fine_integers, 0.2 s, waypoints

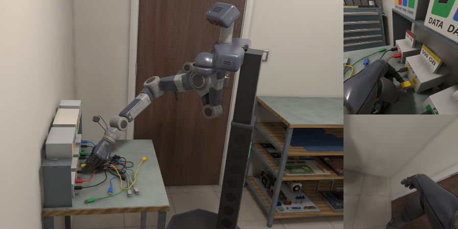R 390 -279 133, 0 0 -100, 100 0 0, 96, tips 15 -12 123, 21 106 124, 4 106 125, -13 107 122, -28 104 102. L 496 551 39, 55 26 -79, 43 -90 1, 4, tips 18 -33 124, 16 -59 126, 7 -45 62, -10 -43 56, -22 -42 51. Base. Camera -224 1760 834, 26 -90 -36, -95 -30 8
39000,-27922,13325,-22204,-22211,-34,9600,1494,-1203,12306,2111,10566,12423,395,10634,12532,-1254,10670,12162,-2815,10437,10222,49574,55108,3909,-27820,-6311,-9506,397,1812,-3311,12426,1559,-5870,12587,671,-4545,6221,-986,-4306,5561,-2181,-4219,5072,0,0,0

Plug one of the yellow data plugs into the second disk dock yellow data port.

38989,-27902,13352,-22204,-22210,-33,9600,1492,-1200,12307,2112,10562,12425,393,10631,12533,-1256,10666,12164,-2816,10434,10224,49603,55228,3916,-28188,-5465,-9425,0,1762,-5599,11530,2003,-3530,11579,666,-4499,6260,-1017,-4245,5586,-2141,-4220,5061,14,3,-2
